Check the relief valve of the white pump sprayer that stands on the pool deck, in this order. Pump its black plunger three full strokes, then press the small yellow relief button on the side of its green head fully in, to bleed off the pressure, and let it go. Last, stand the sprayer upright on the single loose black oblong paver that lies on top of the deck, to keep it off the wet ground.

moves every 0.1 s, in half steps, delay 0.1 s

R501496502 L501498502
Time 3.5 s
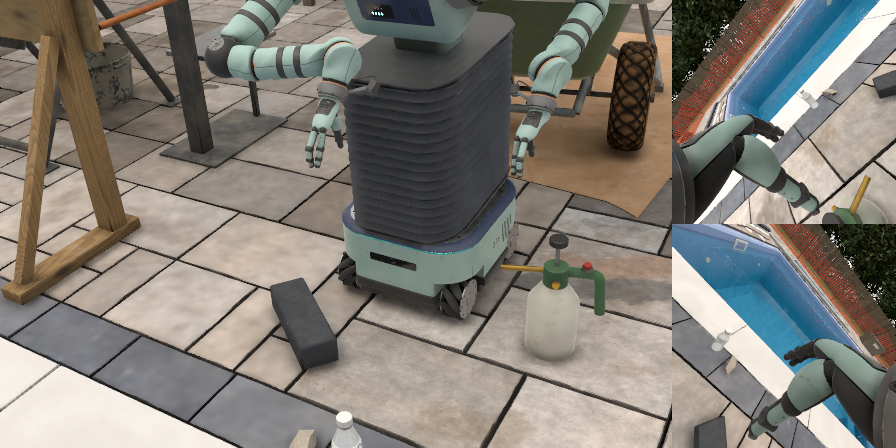C531 R486672612500600500447500415081t513490603i518589604m503590605e431632664 L593690623500600500553500585080t513510603i518411604m503411605e647611692

R501504502e508536514 L501504502
R501518502e528604537 L502516503501502497500e526488450
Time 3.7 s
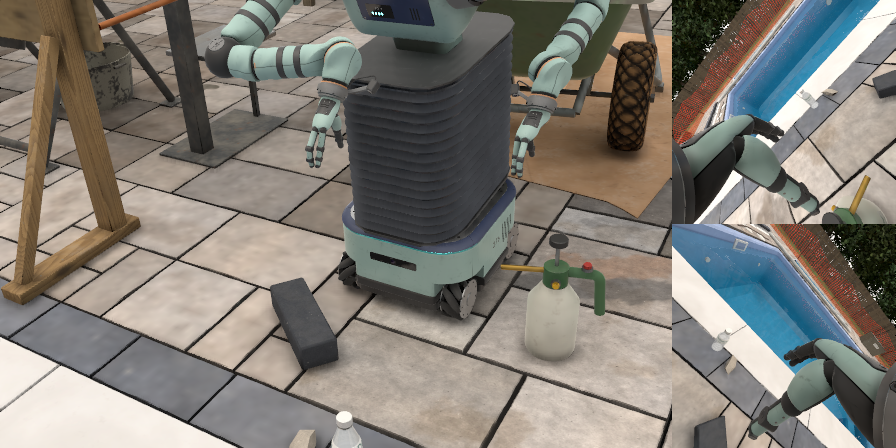C531 R487672612500600500447500415081t513490603i518589604m503590605e432634665 L593691623500600500553500585080t513510603i518411604m503411605e647611692

R503522501e567662558 L506526506499508491500e552464391
R503510498497498499500e626682584 L500516500500500500500e559442331
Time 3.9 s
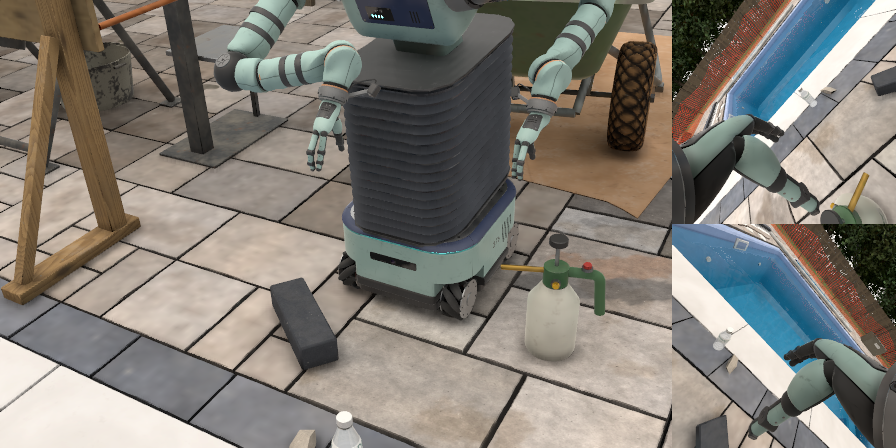C531 R487675612501600501447501415081t513490603i518589604m503590605e439652671 L594695623503600500556498583080t513510603i518411604m503411605e652608681

R497498502498500501500e650638586 L496498498500494507500e534460383
Re591560549
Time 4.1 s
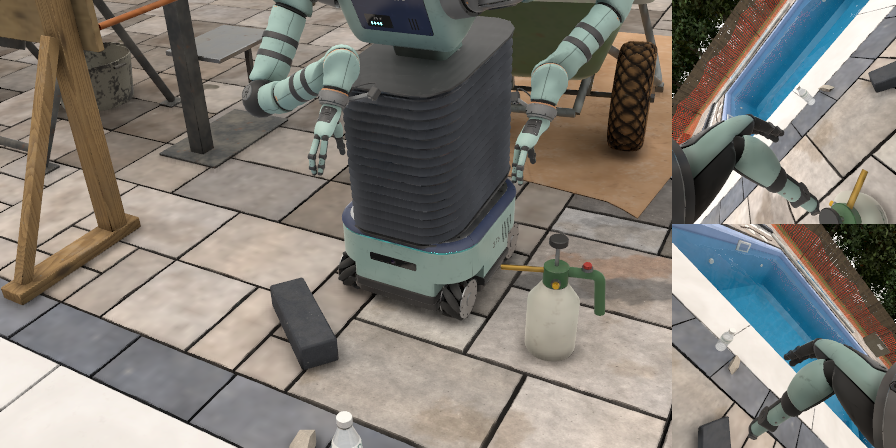C531 R487676612502600501447501415081t513490603i518589604m503590605e456668680 L593695623501600501554499584080t513510603i518411604m503411605e656602667

R498494508498502504500
L498498501
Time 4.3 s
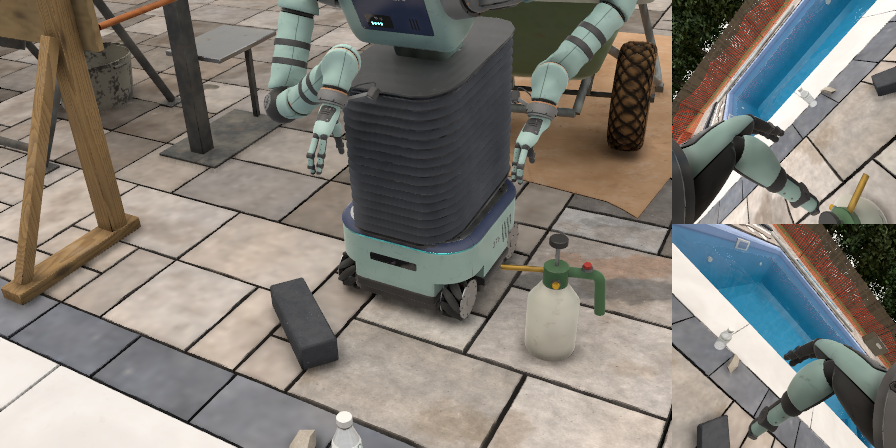C531 R487675613500600500447500415081t513490603i518589604m503590605e459670682 L594694623500600500554500584080t513510603i518411604m503411605e656602667

hold
L503500501500504500500t500495501i500505501m500505500
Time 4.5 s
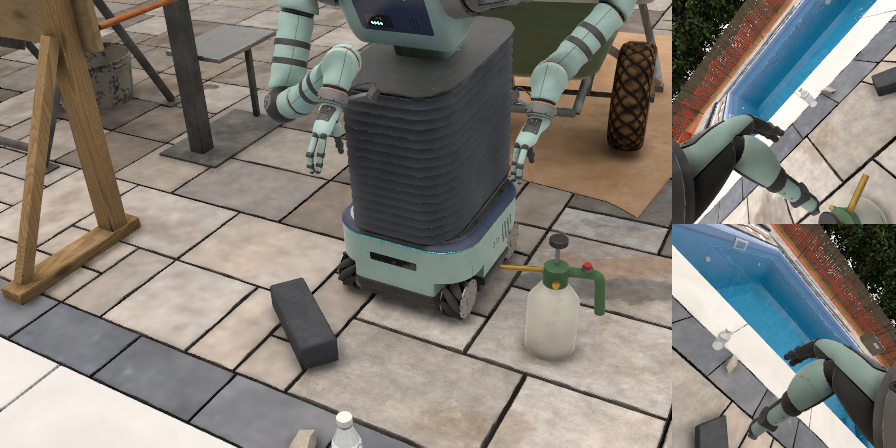C531 R486676613500600500447500415081t513490603i518589604m503590605e459670682 L593695623500600501554499584080t513510603i518411604m503411605e657602667

L505502501500514500500t500490501i500510501m500511500
L507508500500528500500t500489501i500512501m500512500
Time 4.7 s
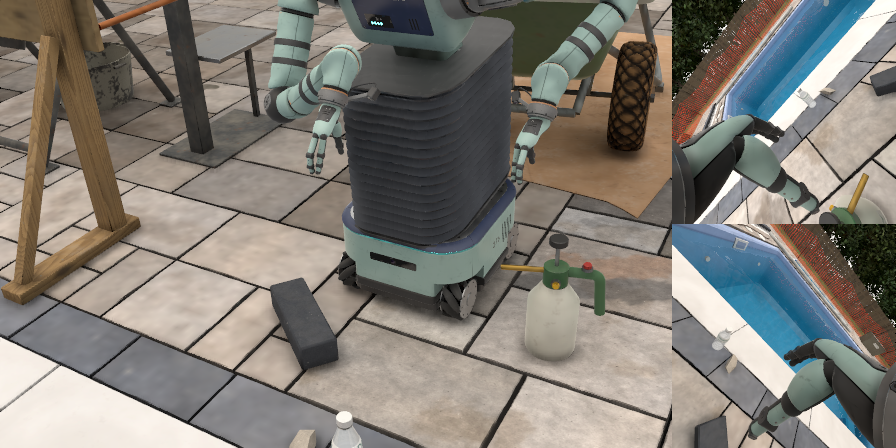C531 R487676612500600500447500415081t513490603i518589604m503590605e459670682 L594695623500600501558499582078t513506604i518416605m504415605e657601665

L511514496500544500500t500487500i500512500m500512500
L515518494500556500500t500489500i500511500m500512500
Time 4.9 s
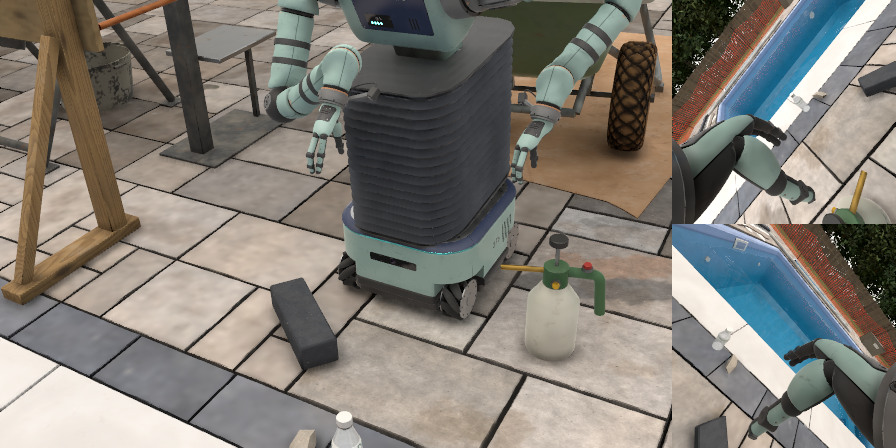C531 R487676612500600500447500415081t513490603i518589604m503590605e459670682 L595697622500600501570500571063t513499605i518424606m504423605e658599659

L516520495500562500500t500489500i500511500m500512500
L516520495500562500500t500496500i500501500m500501500
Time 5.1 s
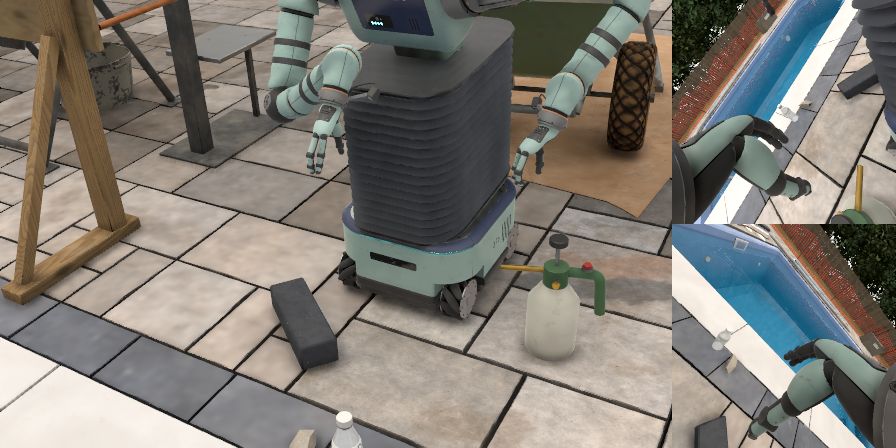C531 R487676612500600500447500415081t513490603i518589604m503590605e459670682 L597700622500600500585500553049t513492605i518431606m504430605e658597650

L518520494500562500500t501484498i500508499m500504499
L518520494500562500500t500497500i500504500m500504500
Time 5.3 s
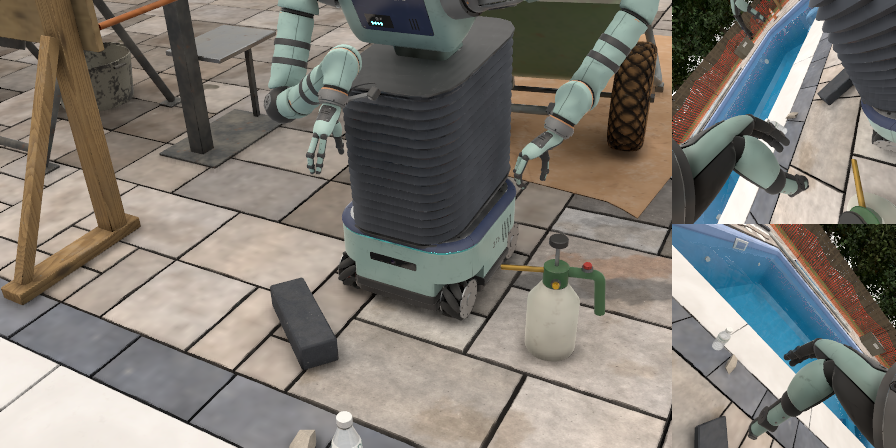C531 R487676612500600500447500415081t513490603i518589604m503590605e459670682 L599702621500600500595500531044t513488604i518432605m504430605e657597642

L517522497500564500500t500497500m500505500
L516522495500562500500t500499500i500502500m500501500
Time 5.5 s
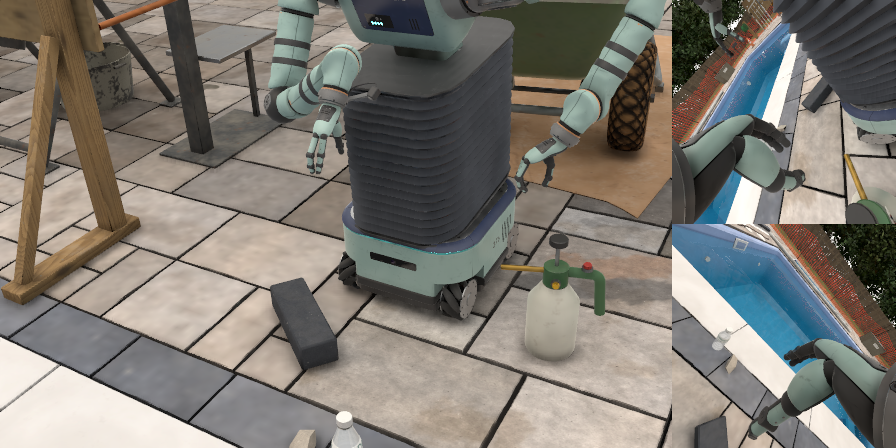C531 R487676612500600500447500415081t513490603i518589604m503590605e459670682 L601705620500600500600500507036t513484604i518436605m504435605e656597635

L518522494500562500500t501484497i500510498m500504499e481516435
L516524495500564500500t499500500i500501500m500501500e479518436
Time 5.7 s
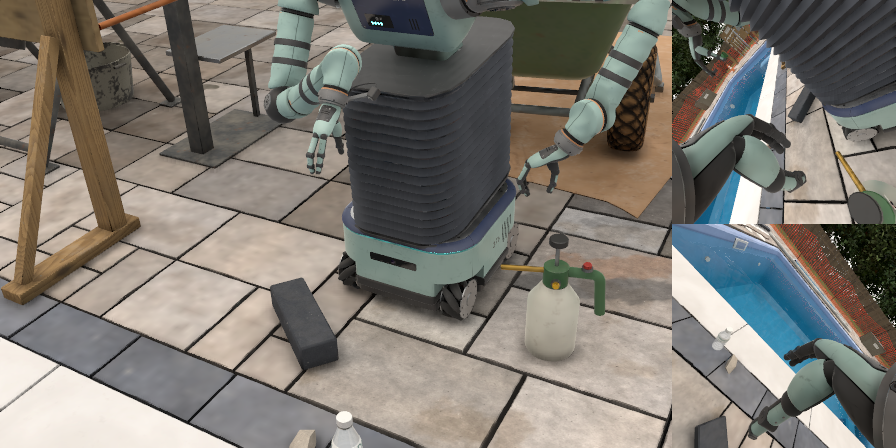C531 R487676612500600500447500415081t513490603i518589604m503590605e459670682 L602708619500600500599500483032t513481604i518438605m504435605e654599628

L516524495502562499500i500498500e477520437
L516524495502562499500t499509501
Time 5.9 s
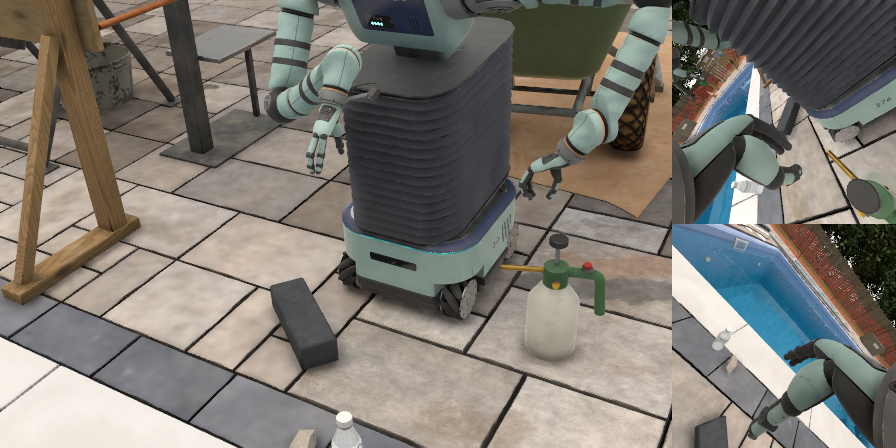C531 R486675612500600500447500415081t513490603i518589604m503590605e459669682 L604711619500600500592501460030t513480604i518439605m504436605e651601622

L516526495500562500500
L518528494500562500500
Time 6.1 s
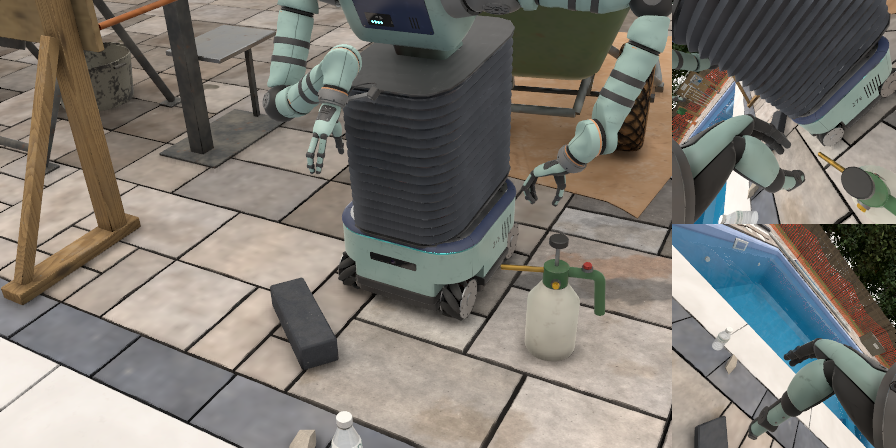C531 R487676612500600500447500415081t513490603i518589604m503590605e458669682 L606714618499600500580501439035t512484604i518437605m504436605e649604617

L518528494499564498500
L516528495499564498500
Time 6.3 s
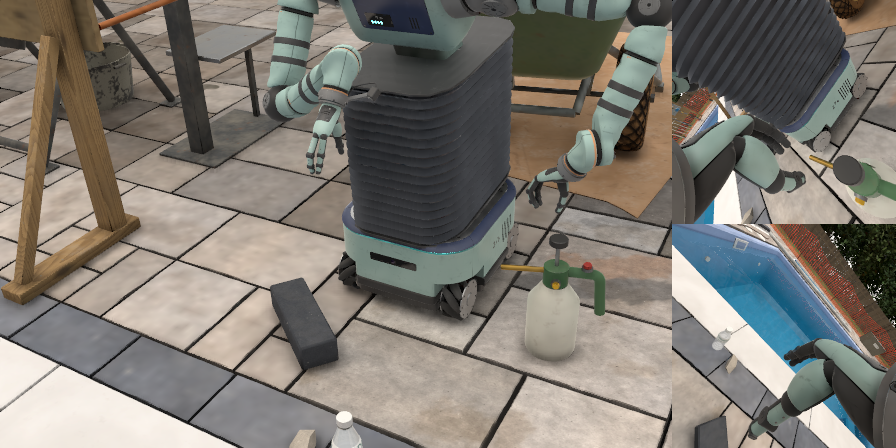C531 R487676612500600500447500415081t513490603i518589604m503590605e458669682 L608718617499600500563500422036t512485604i518437605m504436605e647608613

L514530496500562500500
L514530496500562500500
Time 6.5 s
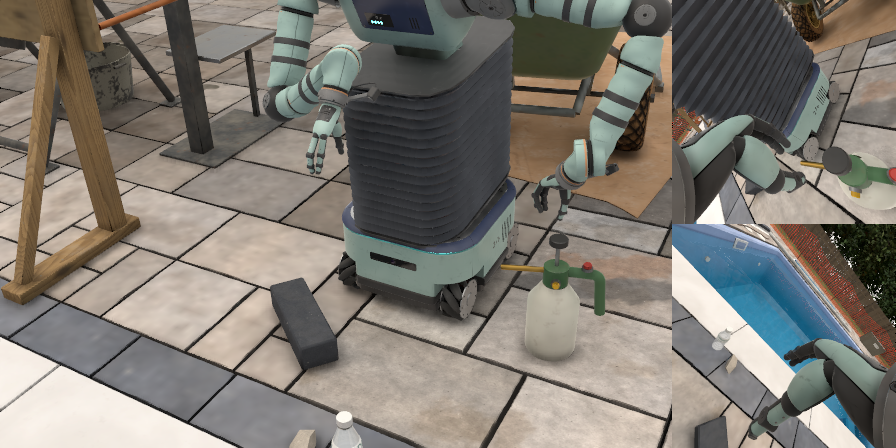C531 R487676612500600500447500415081t513490603i518589604m503590605e458669682 L610722617499600500542500409036t512485604i518436605m504436605e645612610

L514530496499562498500
L513530495499562498500
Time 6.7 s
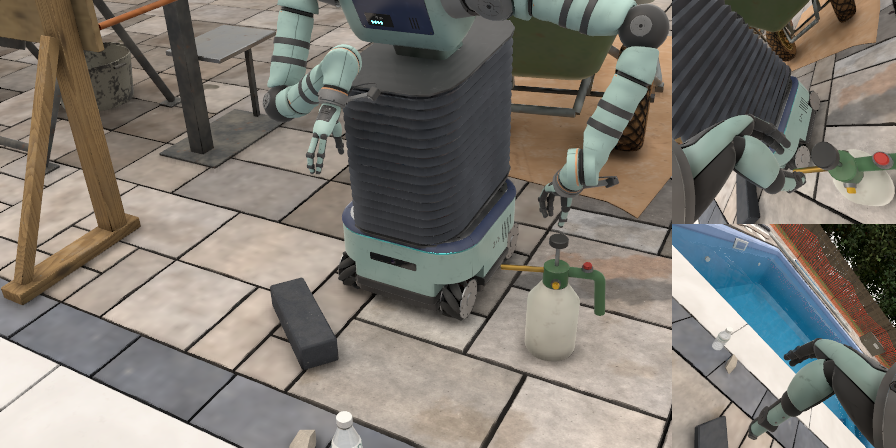C531 R487676612500600500447500415081t513490603i518589604m503590605e458669682 L612725616500600500519500402036t512485604i518436605m504436605e642617608

L512530497500562500500
L511526498500554500500
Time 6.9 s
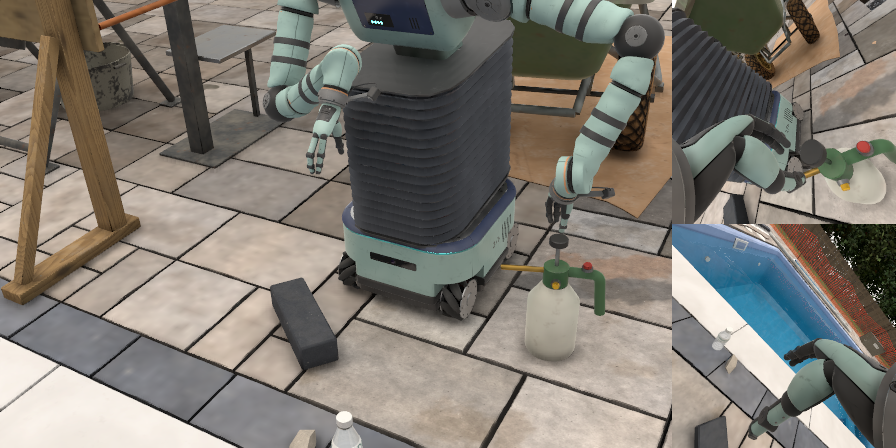C531 R487676612500600500447500415081t513490603i518589604m503590605e458669682 L614729615499600500496500400036t512485604i518436605m504436605e640621606

L506518499499538498500
L503510501499522498500
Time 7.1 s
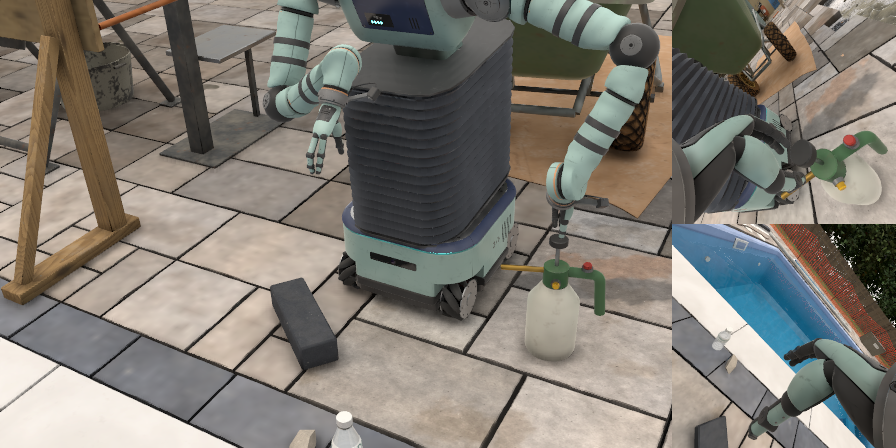C531 R487676612500600500447500415081t513490603i518589604m503590605e458669682 L615732615500600500480500402036t512485604i518436605m504436605e638624605

hold
hold
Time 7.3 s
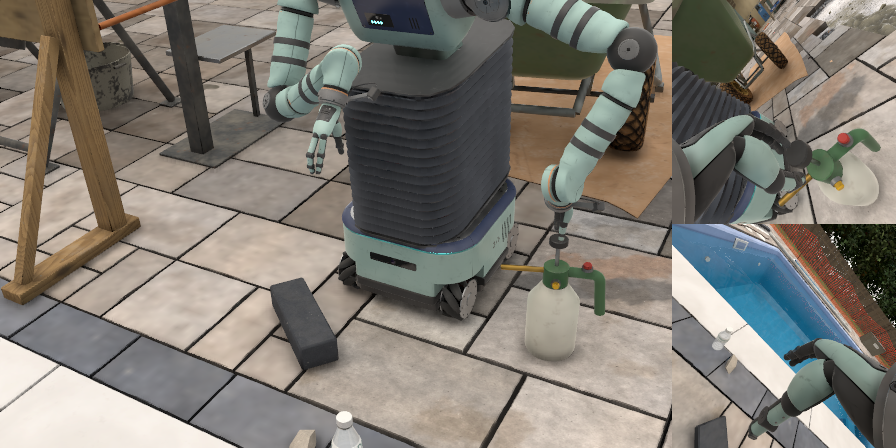C531 R487676612500600500447500415081t513490603i518589604m503590605e458669682 L615732615500600500476500403036t512485604i518436605m504436605e638624605

L499496503
hold
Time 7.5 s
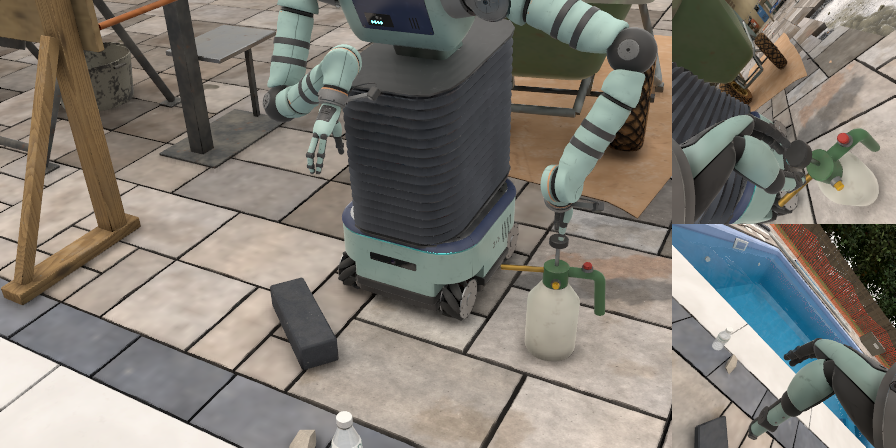C531 R487676612500600500447500415081t513490603i518589604m503590605e458669682 L615732615500600500476500403036t512485604i518436605m504436605e638624605

hold
hold
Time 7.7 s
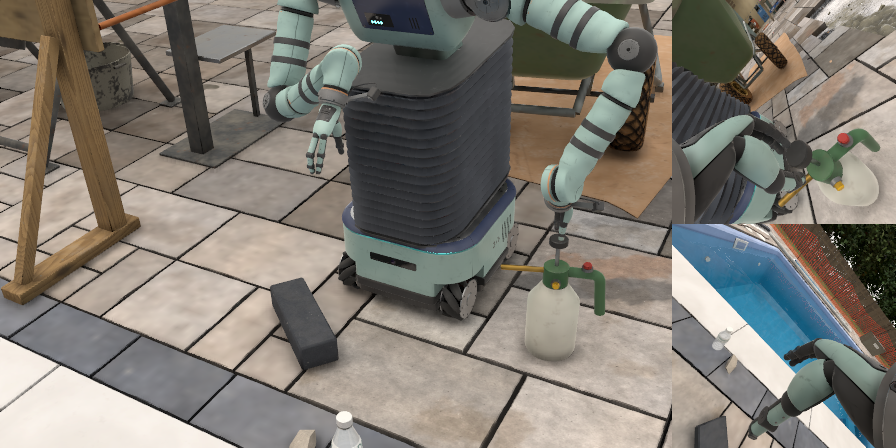C531 R487676612500600500447500415081t513490603i518589604m503590605e458669682 L615732615500600500477500403036t512485604i518436605m504436605e638624605

L499494503
hold
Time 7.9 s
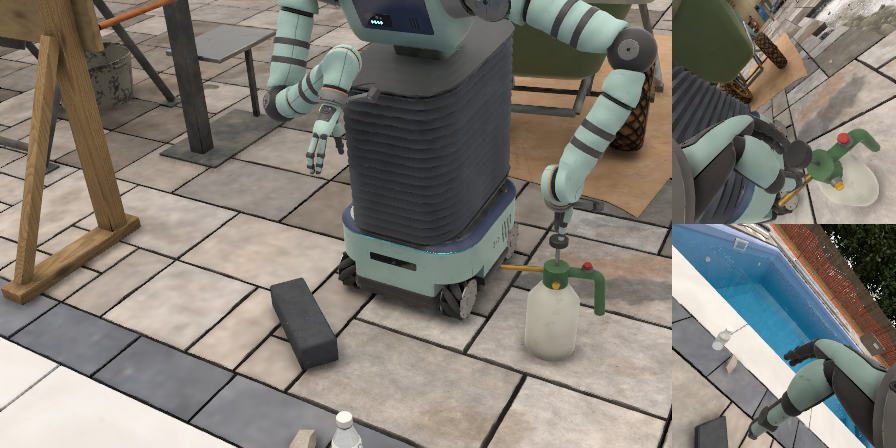C531 R487676612500600500447500415081t513490603i518589604m503590605e458669682 L615732615500600500477500403036t512485604i518436605m504436605e638624605

hold
hold
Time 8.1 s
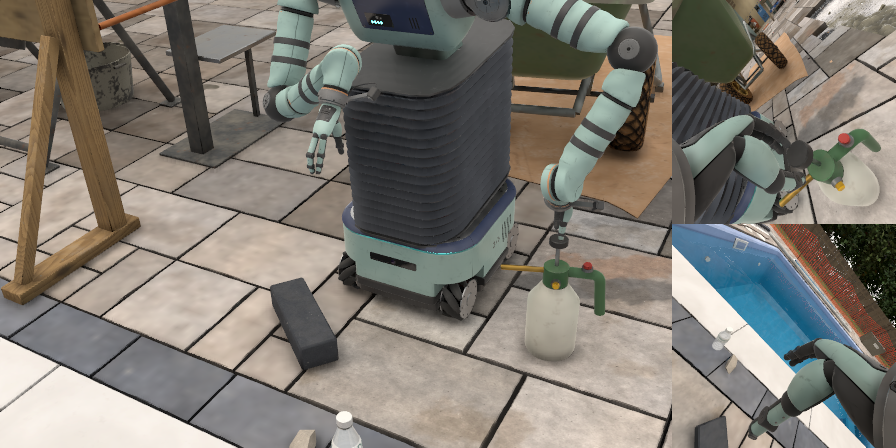C531 R487676612500600500447500415081t513490603i518589604m503590605e458669682 L615732615500600500477500403036t512485604i518436605m504436605e638624605

L499510503
L500526504
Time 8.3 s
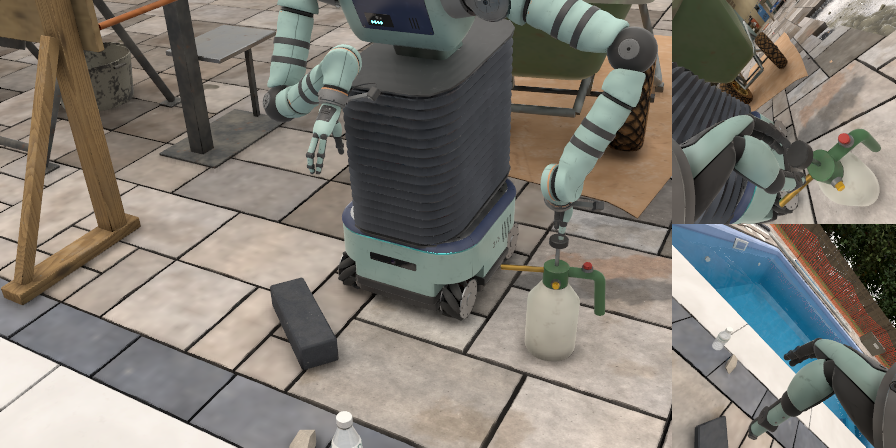C531 R487676612500600500447500415081t513490603i518589604m503590605e458669682 L615733615500600500477500403036t512485604i518436605m504436605e638625605

L500540504
L499552503
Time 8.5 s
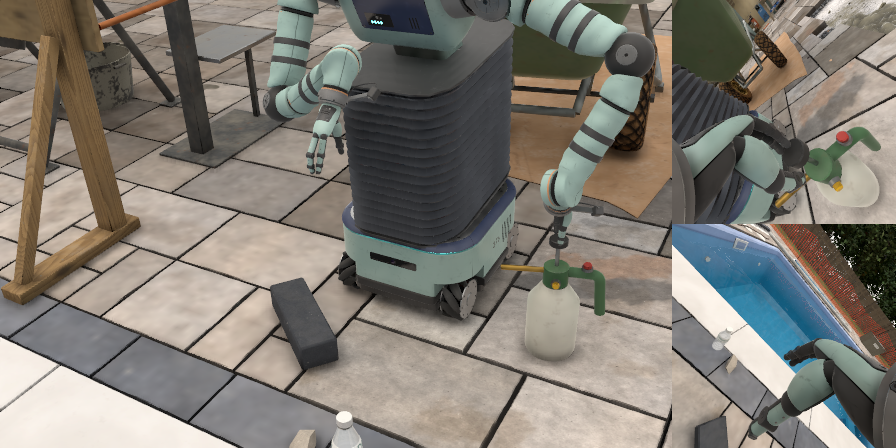C531 R487676612500600500447500415081t513490603i518589604m503590605e458669682 L615738615500600500477500403036t512485604i518436605m504436605e636629606

L498556501
L498556501
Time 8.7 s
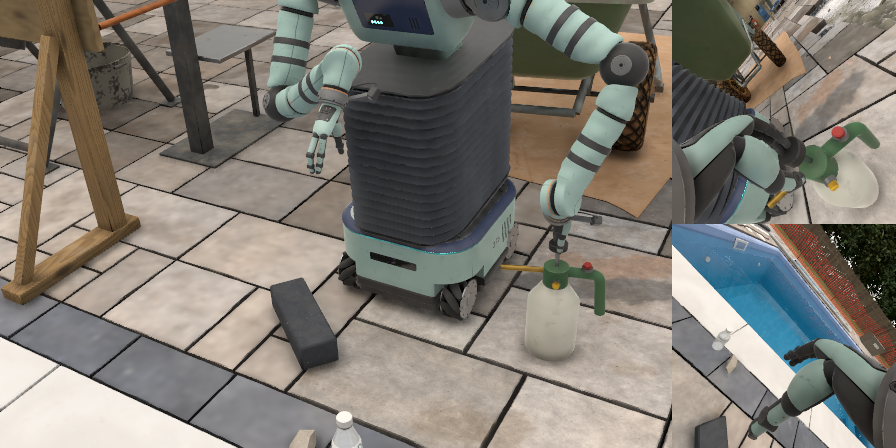C531 R487675612500600500447500415081t513490603i518589604m503590605e458669682 L615744616500600501477501403036t512485604i518437605m504436605e634635607

L497548499
L499538498i500499501
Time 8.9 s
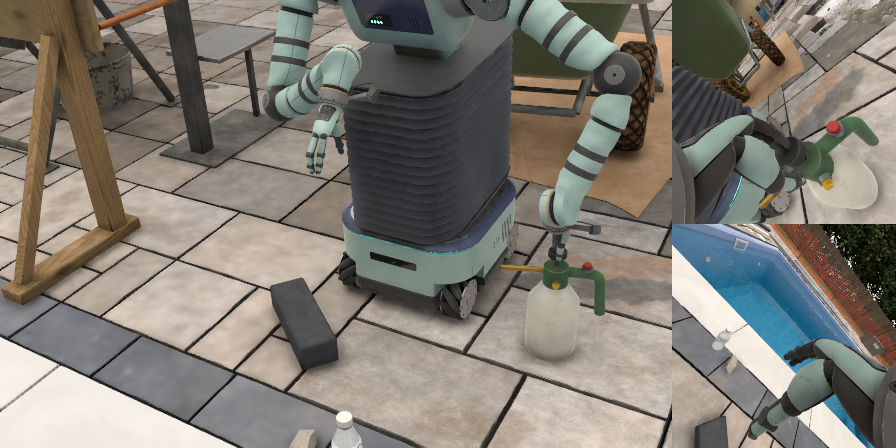C531 R486676613500600500447500415081t513490603i518589604m503590605e458669682 L615748616501600501477502403035t512485604i518437605m504437604e632639608

L499532498
L497528499m500499501
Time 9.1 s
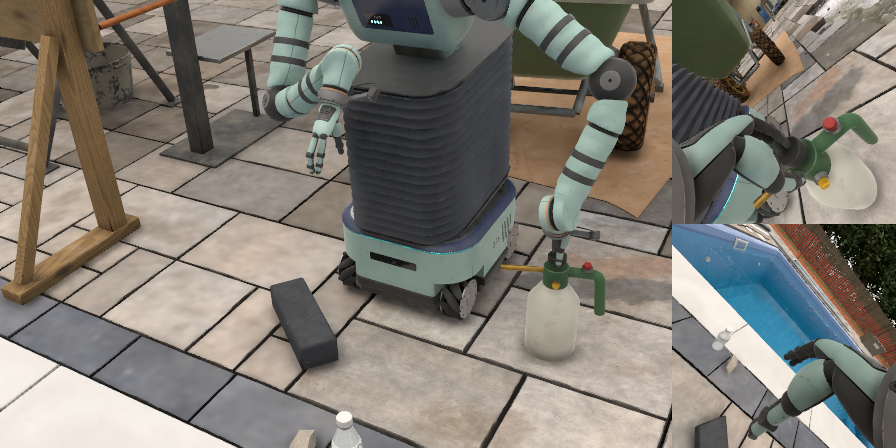C531 R486676613500600500447500415081t513490603i518589604m503590605e458669682 L615751616501600502477502403036t512485604i518437605m504437604e631641609

hold
hold
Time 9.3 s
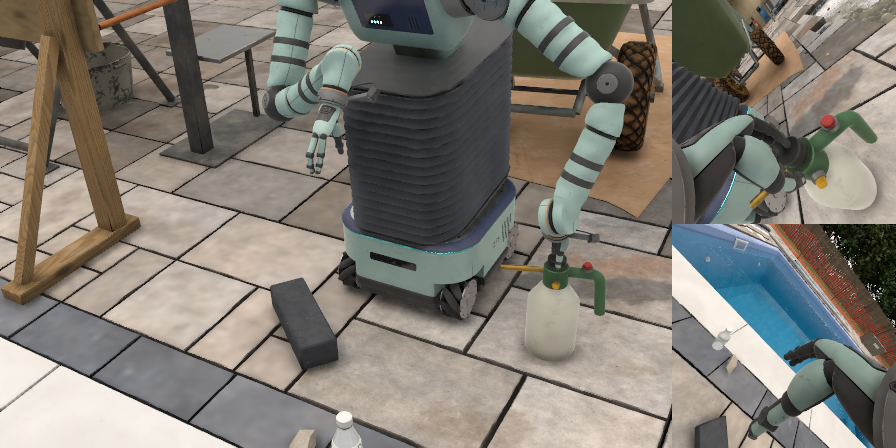C531 R486676613500600500447500415081t513490603i518589604m503590605e458669682 L615752616501600502477502403036t512485604i518437605m504437605e630642609

Lm499499501
Lm499499502
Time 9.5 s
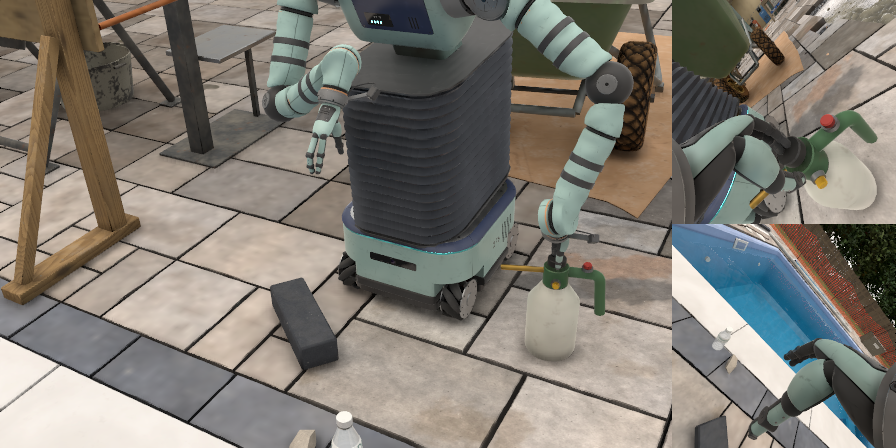C531 R486676613500600500447500415081t513490603i518589604m503590605e458669682 L615752616501600502477502403036t512485604i518437605m504437605e630642609

L500510500i499498501
L500496500
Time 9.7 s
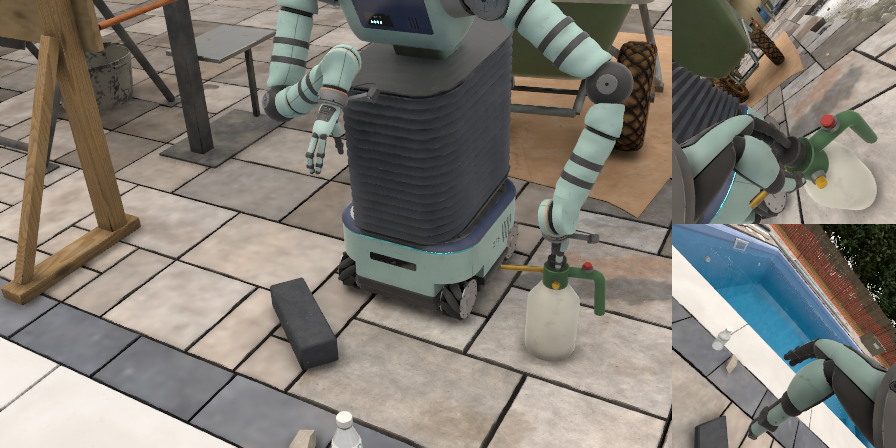C531 R486676613500600500447500415081t513490603i518589604m503590605e458669682 L615752616501600502477502403036t512485604i518437605m503437605e630642609

L498476501i500498501
L498450501i500498501
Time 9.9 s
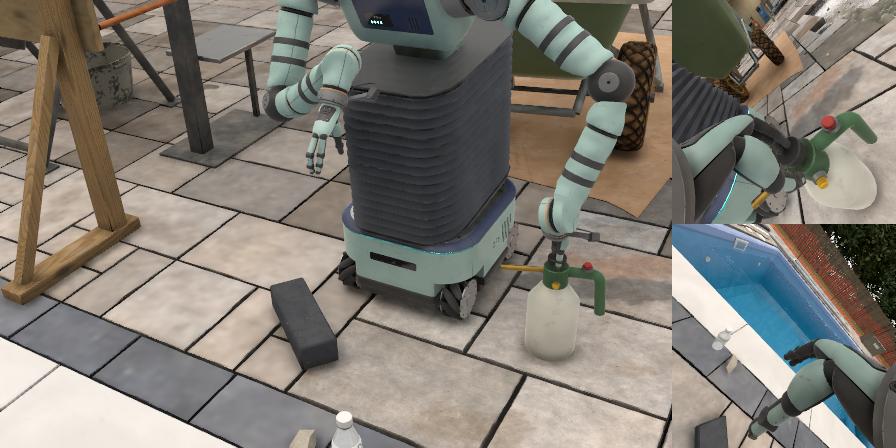C531 R486676612500600500447500415081t513490603i518589604m503590605e458669682 L615749616501600501477502403036t512485604i518437605m503437605e632640608

L497432499
L500436500i500498501
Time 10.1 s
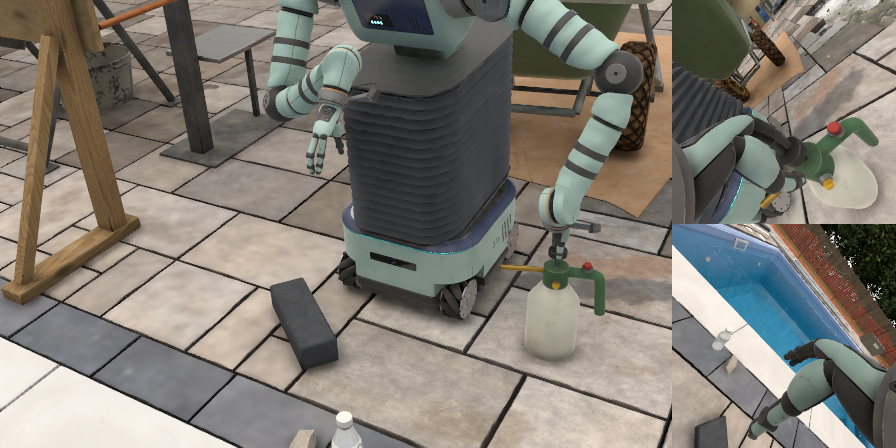C531 R487676612500600500447500415081t513490603i518589604m503590605e458669682 L615741615501600501477501403037t512485604i518436606m503436606e635633607

L501456502i500499500
L501492502i500501499
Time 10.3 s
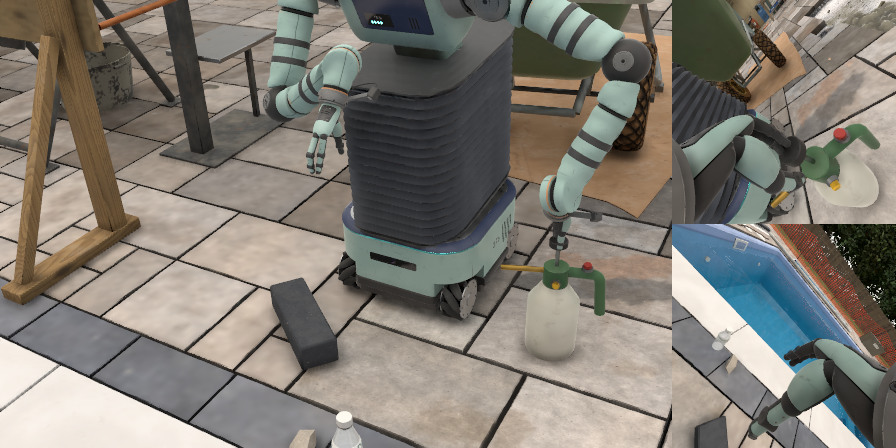C531 R487676612500600500447500415081t513490603i518589604m503590605e458669682 L615737615500600500477500403037t512485604i518435606m503436606e637629606

L498524501m500500499
L498546501
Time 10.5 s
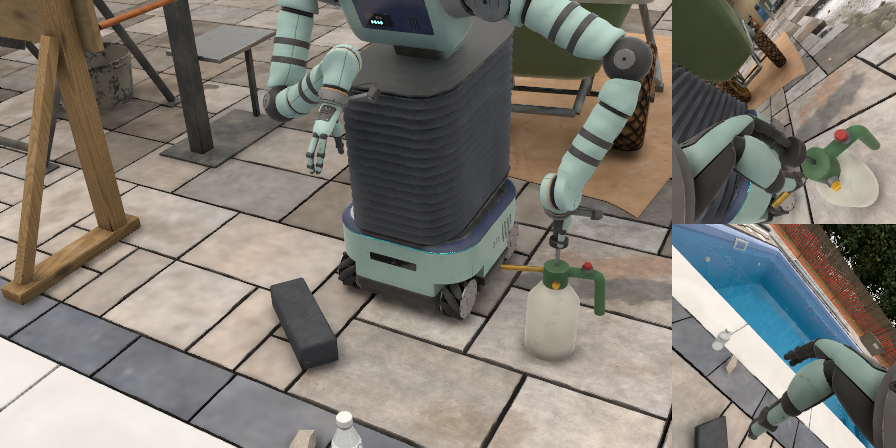C531 R487675612500600500447500415081t513490603i518589604m503590605e458669682 L615739616500600501477501403037t512485604i518436605m503436605e636631606

L499562498
L499562498
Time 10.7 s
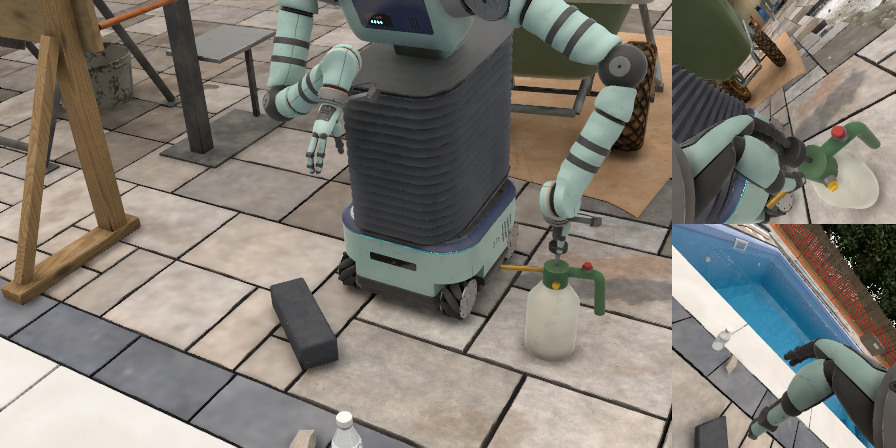C531 R486675613500600500447500415081t513490603i518589604m503590605e458669682 L615745616501600501477501403037t512485604i518436605m503436605e634636608

L497554499
L497544499i500501501m501500501
